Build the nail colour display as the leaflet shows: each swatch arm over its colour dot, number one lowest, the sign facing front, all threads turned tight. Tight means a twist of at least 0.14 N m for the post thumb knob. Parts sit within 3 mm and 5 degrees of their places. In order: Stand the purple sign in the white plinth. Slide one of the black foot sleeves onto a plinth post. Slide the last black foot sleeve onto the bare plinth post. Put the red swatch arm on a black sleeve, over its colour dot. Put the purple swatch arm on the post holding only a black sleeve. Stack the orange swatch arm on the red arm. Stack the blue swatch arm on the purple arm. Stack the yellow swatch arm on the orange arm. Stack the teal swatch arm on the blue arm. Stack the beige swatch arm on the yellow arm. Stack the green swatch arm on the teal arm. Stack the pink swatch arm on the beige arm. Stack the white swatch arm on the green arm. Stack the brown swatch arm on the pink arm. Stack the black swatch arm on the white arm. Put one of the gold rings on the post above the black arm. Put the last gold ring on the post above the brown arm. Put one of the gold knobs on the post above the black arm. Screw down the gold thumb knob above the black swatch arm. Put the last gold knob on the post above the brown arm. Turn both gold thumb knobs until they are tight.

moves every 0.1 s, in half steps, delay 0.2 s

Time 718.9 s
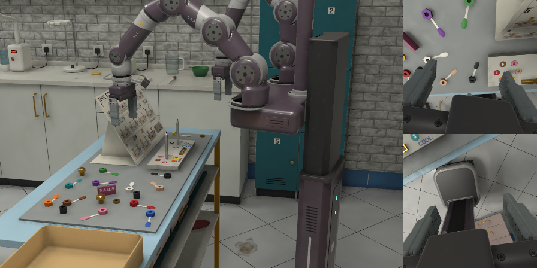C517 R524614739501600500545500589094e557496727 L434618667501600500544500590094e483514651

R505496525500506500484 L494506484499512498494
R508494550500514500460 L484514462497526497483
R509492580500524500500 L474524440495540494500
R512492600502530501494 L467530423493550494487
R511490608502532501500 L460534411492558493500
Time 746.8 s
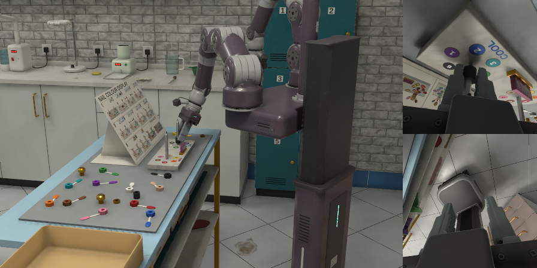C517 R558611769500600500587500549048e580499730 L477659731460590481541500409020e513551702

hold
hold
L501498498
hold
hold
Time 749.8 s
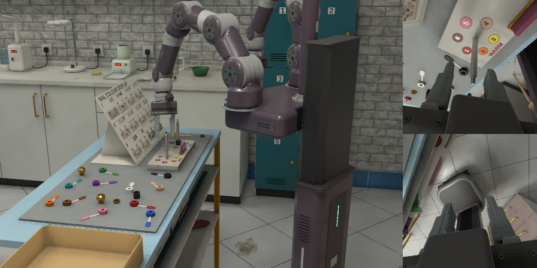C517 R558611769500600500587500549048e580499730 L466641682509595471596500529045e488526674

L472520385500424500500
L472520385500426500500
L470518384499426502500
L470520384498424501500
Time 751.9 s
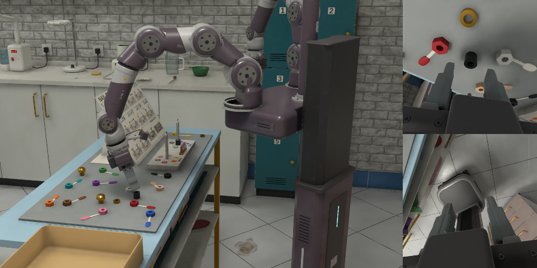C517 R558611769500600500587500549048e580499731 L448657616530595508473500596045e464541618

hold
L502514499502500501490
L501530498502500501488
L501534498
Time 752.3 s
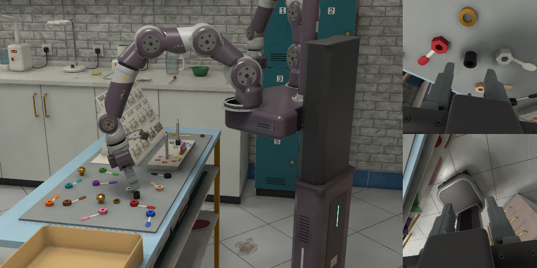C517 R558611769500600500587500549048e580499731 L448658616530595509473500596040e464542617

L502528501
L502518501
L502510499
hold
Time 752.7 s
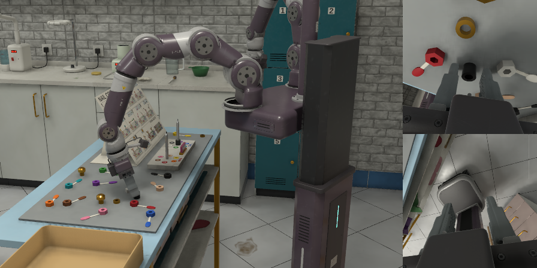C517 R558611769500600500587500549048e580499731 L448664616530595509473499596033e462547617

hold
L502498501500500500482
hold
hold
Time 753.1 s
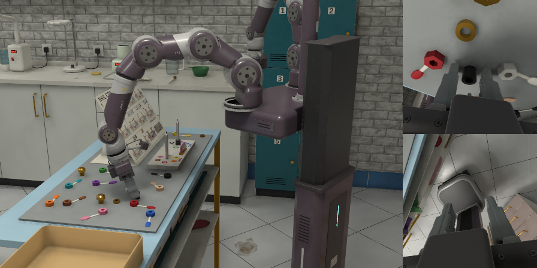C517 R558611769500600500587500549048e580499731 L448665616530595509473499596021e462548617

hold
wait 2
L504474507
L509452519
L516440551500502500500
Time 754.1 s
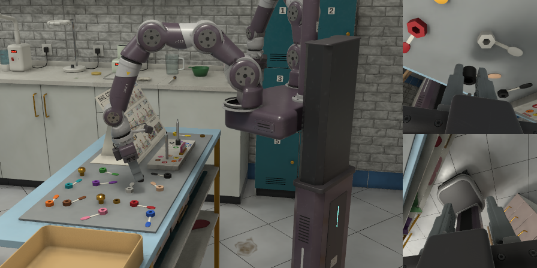C517 R558611769500600500587500549048e580499731 L452652631529596507476500597021e467534629

L534450610502508499500
L534450610502508499500
L533450612502506499500
L531450612502506499500
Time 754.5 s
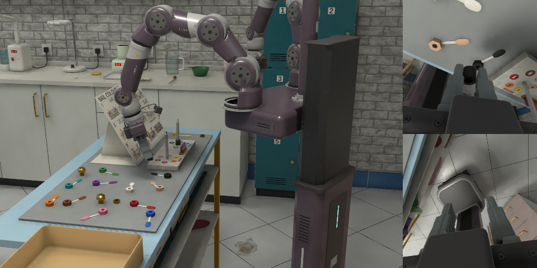C517 R558611769500600500587500549048e580499730 L458641654529595505481501598021e474525644

L532450610502506499500
L530450607502506499500
L529456598503506497500
L521476575
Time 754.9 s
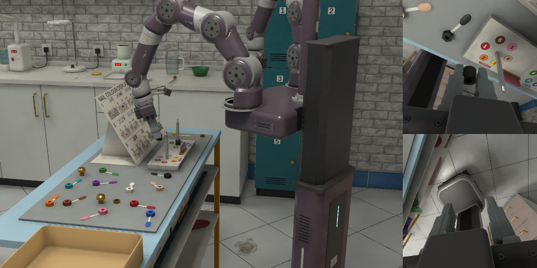C517 R558611769500600500587500549048e580499730 L464631677529595504486501599021e482519657

L515496548502504499500
L507504525
hold
hold
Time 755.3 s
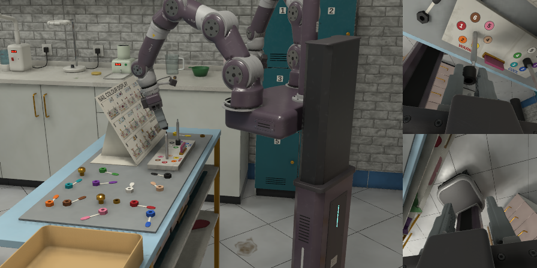C517 R558611769500600500587500549048e580499730 L467629689530595504489500599021e485519663

hold
hold
L504506501
L506512502
L504518501
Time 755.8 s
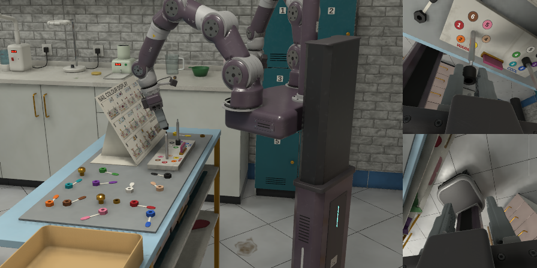C517 R558611769500600500587500549048e580499730 L467629689530595504489499599021e485520663

L502520501
L502522499
L501526498
L501538498
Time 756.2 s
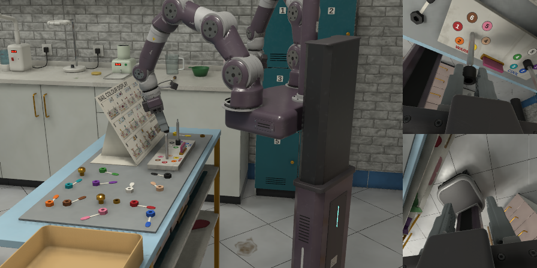C517 R558611769500600500587500549048e580499730 L467633690531595504489500599021e483523665

L501552498
L501562498
L501566498
L500566500
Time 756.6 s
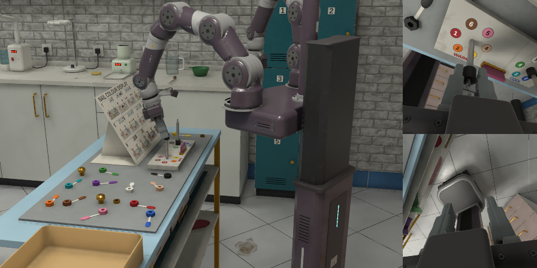C517 R558611769500600500587500549048e580499730 L467643689531595504489500599021e480530667

L502562499
L502546499
L501530498
L501514498
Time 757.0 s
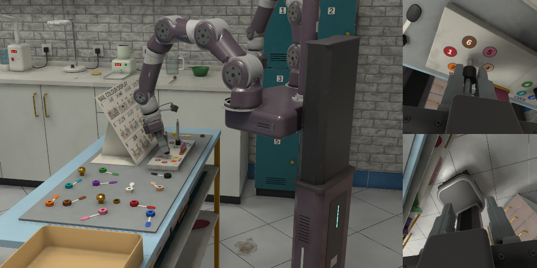C517 R558611769500600500587500549048e580499730 L467656689531595504489500599021e476540669

hold
hold
L502498499500500500513
hold
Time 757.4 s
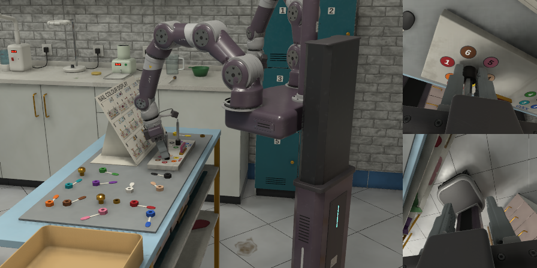C517 R558611769500600500587500549048e580499730 L467659689530595504489499599021e476542670

hold
hold
L500494500
L500472500
L501444498
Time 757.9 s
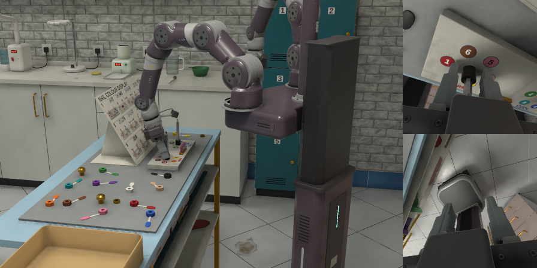C517 R558611769500600500587500549048e580499730 L468659689531595504488500599034e476542670

L502412499
L502390499
L509378497
L519380493499498498512
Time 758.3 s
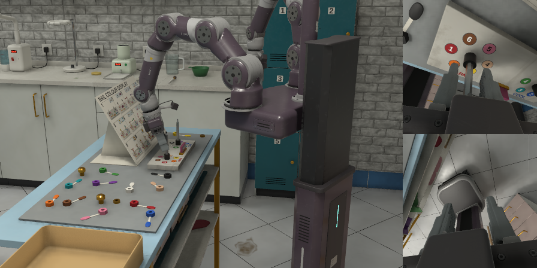C517 R558611769500600500587500549048e580499730 L467646690530595504488499599034e481528666

L546412478498494499500
L566454455498490501503
L545494422498492506500
L505518393498494508500
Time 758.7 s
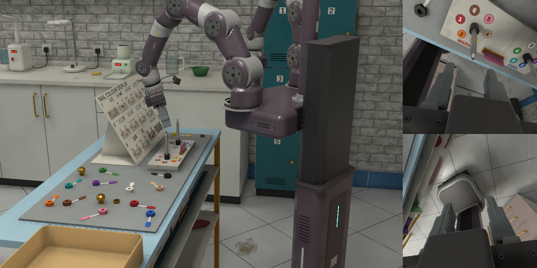C517 R558611769500600500587500549048e580499730 L473625687529596505485499599048e492512659

L474530379497498510500
L459532379497500511500
L457532380495500511500
L457532380494500513500
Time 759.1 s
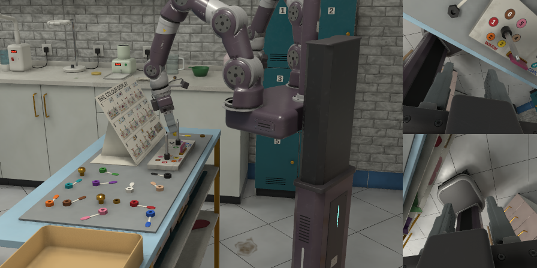C517 R558611769500600500587500549048e580499731 L474629666523597506482499598048e489511648

L457532380493500515500
L455532380495500515500
L455532380496500513500
L456530382494500513500
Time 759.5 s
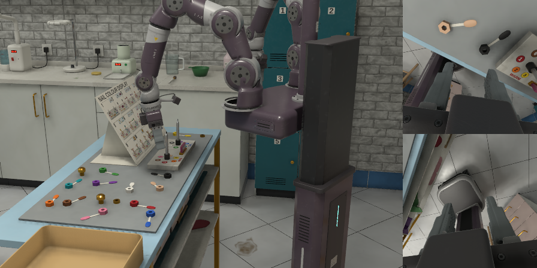C517 R558611769500600500587500549048e580499731 L464636641514599504482499598048e483515634

L456532382494500513500
L457534387494500513500
L463544401494500513500
L472552420495500509500
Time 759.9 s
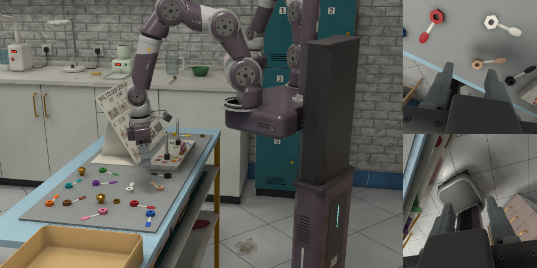C517 R558611769500600500587500549048e580499731 L455642617506600503482499598048e478522619

L484556449496500507500
L491550474
L498530491
hold
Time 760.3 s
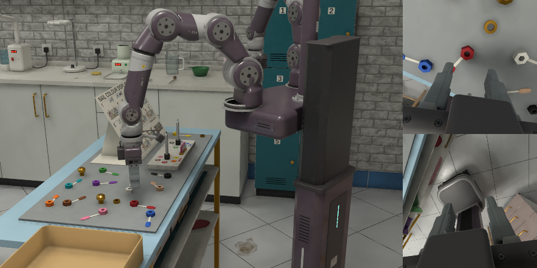C517 R558611768500600500587500549048e580499731 L450653603501600501482499598048e473532611

hold
hold
L500520500500502500490
L500540500500502500488
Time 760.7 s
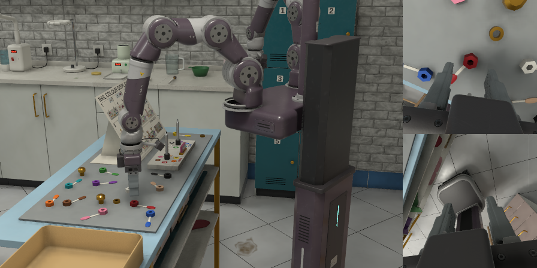C517 R558611769500600500587500549048e580499731 L449656603500600500482500598048e473533611

L500546500
L500538500
L502524501
L502512501
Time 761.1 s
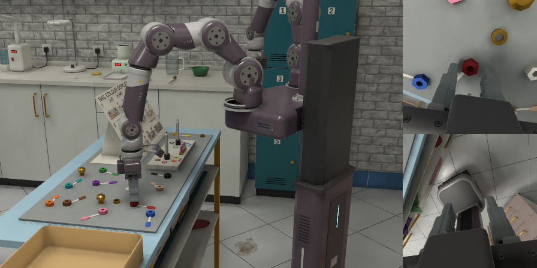C517 R558611769500600500587500549048e580499731 L449664603501600500482500598036e470541610

hold
hold
L502498499499500502482
hold
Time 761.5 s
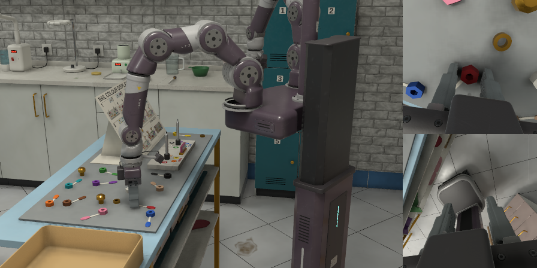C517 R558611769500600500587500549048e580499731 L449666603500600500483500598036e469542610

hold
L502498501
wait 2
L504474507500504500500
L508452521500510500500
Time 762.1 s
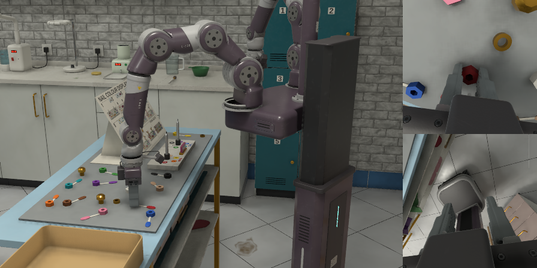C517 R558611769500600500587500549048e580499731 L449667603500600500483500598023e469542610

L515444553500524500500
L525450585501540498500
L528452607501550498500
L528454615501554498500
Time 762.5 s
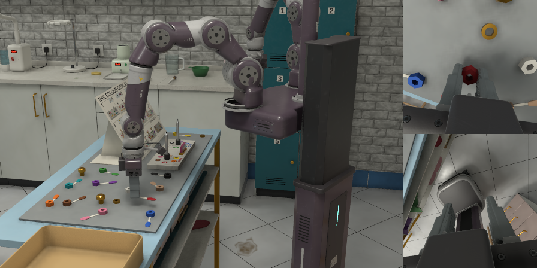C517 R558611768500600500587500549048e580499731 L451658610499600499495501600023e472532618

L529456617502554499500
L532456616502554499500
L530456616502554499500
L530456616502554499500
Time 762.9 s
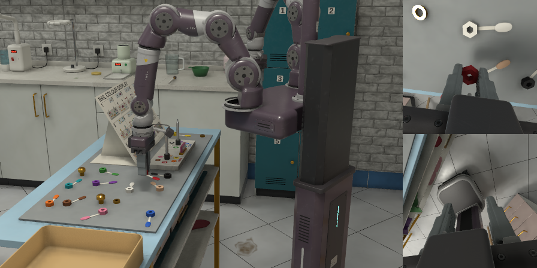C517 R558611769500600500587500549048e580499731 L456649634500600499532501595023e478523636

L530456616502554499500
L531456618502554499500
L532456616502554499500
L530456616502556499500
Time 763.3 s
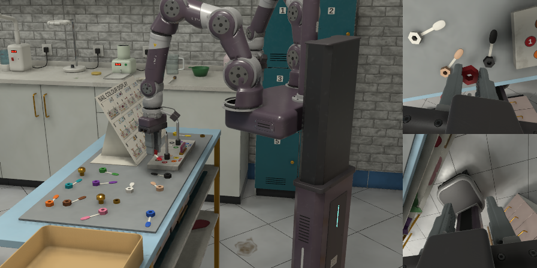C517 R558611769500600500587500549048e580499731 L462640657499600499566501575023e487516651

L528458609502552499500
L526464600502548499500
L521482577501536498500
L513500548501522498500
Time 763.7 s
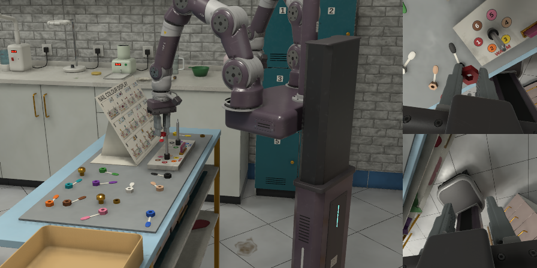C517 R558611769500600500587500549048e580499730 L467631681499600499589501545023e496512661

L505506525502512499500
hold
hold
hold
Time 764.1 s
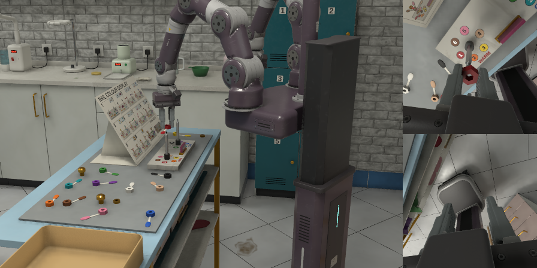C517 R558611769500600500587500549048e580499730 L469631690500600500595500531023e497514665

hold
hold
L497506497
L495512496
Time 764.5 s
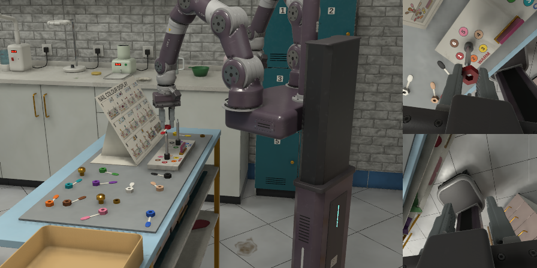C517 R558611769500600500587500549048e580499730 L469631690500600500595500531023e496514665

L497518497
L499522498
L501526498
L502528499
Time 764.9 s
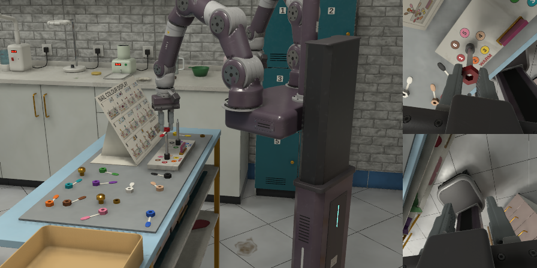C517 R558611769500600500587500549048e580499730 L468635690500600500595500531023e494516666

L502542501
L502558499
L501566496
L501564496
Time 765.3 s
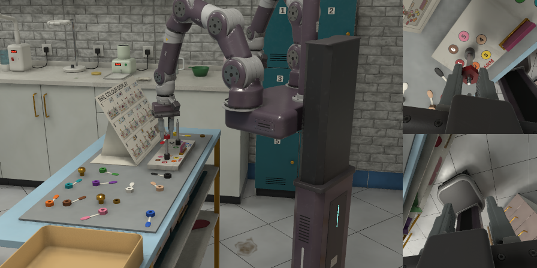C517 R558611769500600500587500549048e580499730 L468644690500600499595500531023e491523670

L502548499
L503532497
L503516497
hold
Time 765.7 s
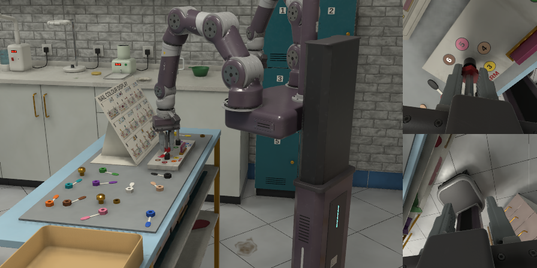C517 R558611769500600500587500549048e580499730 L468655690500600500595500531023e487531673

hold
hold
L501498496500500500513
hold
L501498498
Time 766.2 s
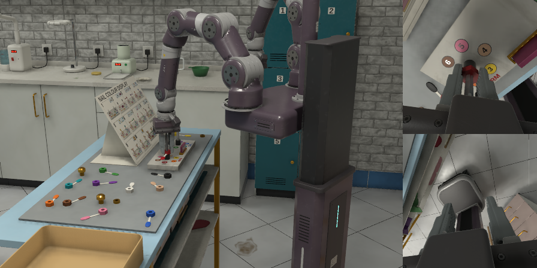C517 R558611769500600500587500549048e580499730 L469655690500600500595500531032e487532673

hold
L500484500
L501458498
L502424499
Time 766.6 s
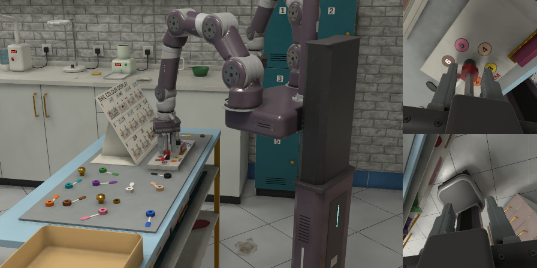C517 R558611769500600500587500549048e580499730 L468654690500600500595500531036e487531673

L503396497
L495404475498490499508
L484442437498474499500
L460484411501462498504
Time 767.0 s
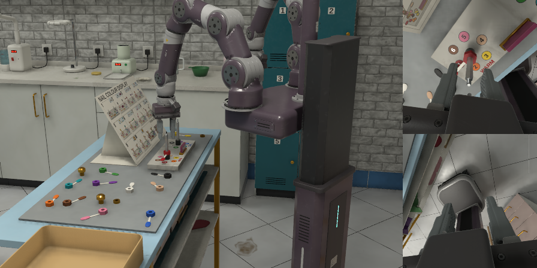C517 R558611769500600500587500549048e580499730 L468636688499600500594501534044e494517666

L433516405501454498500
L411532413498452499500
L402536424498452501500
L395534431498452501500
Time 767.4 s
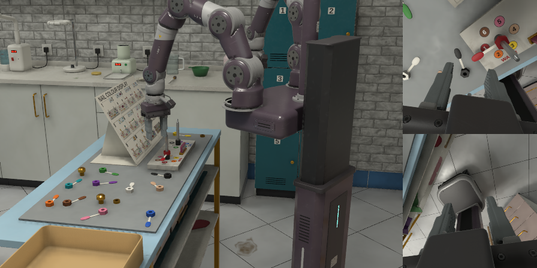C517 R558611769500600500587500549048e580499731 L456637670500600501580499560048e485518655

L393532432499452502500
L392532434499454502500
L392534434499454502500
L396534435499454502500
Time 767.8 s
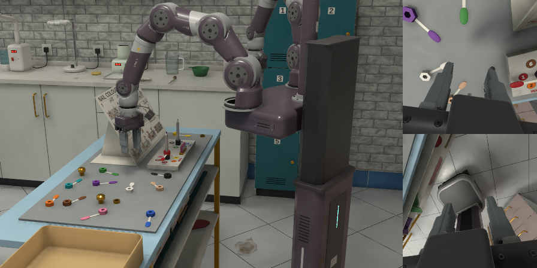C517 R558611769500600500587500549048e580499730 L434645657501600500555499583048e471529647

L399534438499456504500
L419534450499464504500
L447536467499476504500
L474528482499488502500
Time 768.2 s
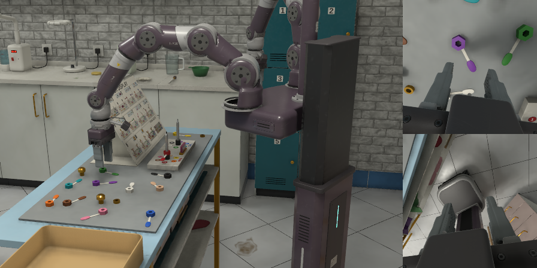C517 R558611769500600500587500549048e580499730 L414652645501600500528499596048e461544639

L492514493499496502500
hold
L502498501
hold
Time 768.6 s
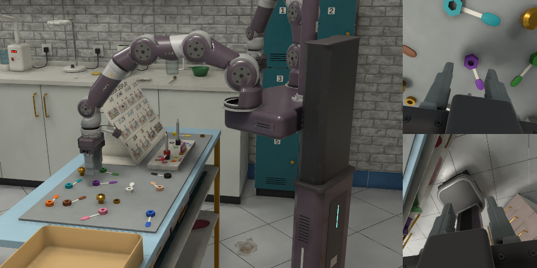C517 R558611769500600500587500549048e580499730 L410656643500600500523500597048e459550638

L502508501499500502490
L501528502499502502500
L503542503500504500500
L502540501
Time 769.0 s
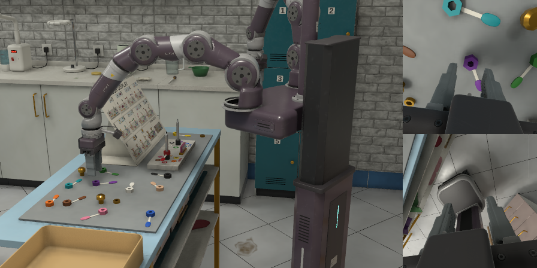C517 R558611769500600500587500549048e580499730 L410659643500600500523500597038e459552638

L502530501
L502518501499500502500
L502508501
hold
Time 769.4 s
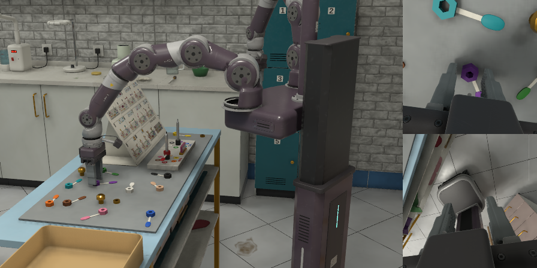C517 R558611769500600500587500549048e580499730 L410666643500600500525500597038e458558639

hold
L502498499500500500480
hold
hold
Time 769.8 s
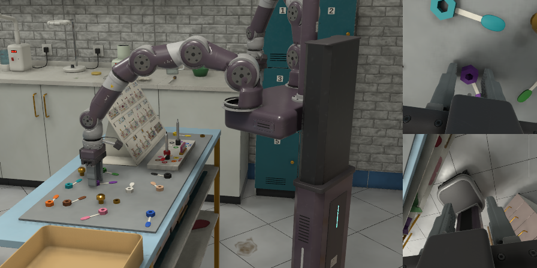C517 R558611769500600500587500549048e580499730 L410667643500600500525501597033e458558639

hold
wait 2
L507474506500498500500
L512450514500496500500
L531434536500488500500
